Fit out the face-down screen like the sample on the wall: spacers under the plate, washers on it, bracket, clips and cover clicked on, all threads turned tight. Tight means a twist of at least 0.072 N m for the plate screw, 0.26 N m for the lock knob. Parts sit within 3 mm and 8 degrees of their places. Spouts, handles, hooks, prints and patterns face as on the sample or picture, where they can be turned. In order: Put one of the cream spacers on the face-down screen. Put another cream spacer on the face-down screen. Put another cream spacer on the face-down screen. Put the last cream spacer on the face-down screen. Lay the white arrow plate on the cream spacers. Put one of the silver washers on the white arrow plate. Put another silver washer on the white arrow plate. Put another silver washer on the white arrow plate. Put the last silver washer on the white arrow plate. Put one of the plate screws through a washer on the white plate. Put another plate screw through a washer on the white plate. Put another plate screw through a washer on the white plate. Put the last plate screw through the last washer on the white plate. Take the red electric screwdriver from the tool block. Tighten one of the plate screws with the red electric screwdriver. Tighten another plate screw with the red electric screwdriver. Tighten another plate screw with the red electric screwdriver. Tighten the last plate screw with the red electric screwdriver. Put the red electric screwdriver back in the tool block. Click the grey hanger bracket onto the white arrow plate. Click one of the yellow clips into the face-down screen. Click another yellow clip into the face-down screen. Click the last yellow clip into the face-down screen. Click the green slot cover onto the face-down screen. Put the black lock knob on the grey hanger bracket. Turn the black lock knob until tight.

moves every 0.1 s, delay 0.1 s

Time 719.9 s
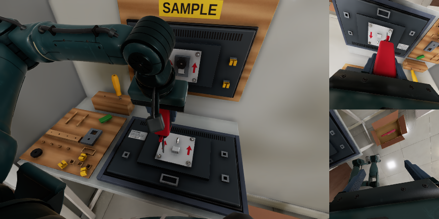C541 R599557255500600500591500458110e627535193 L495574321509594533403501524042e419530325 E524541

Le498500499
L500499500500500500500
hold
hold
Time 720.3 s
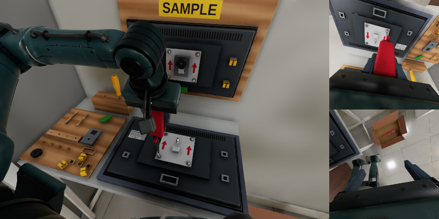C541 R599557255500600500591500458110e627535193 L493575322508594533403500524042e416531324 E524541

L501503500
L501506500
L500508500
L500507500
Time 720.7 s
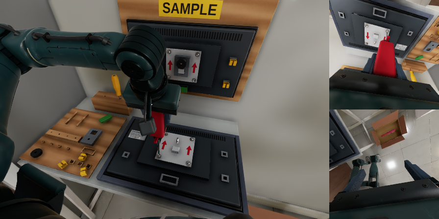C541 R599557255500600500591500458110e627535193 L493577322508594533403500524042e417531325 E524541

L500506500
L500505499
L500506500
L500507500
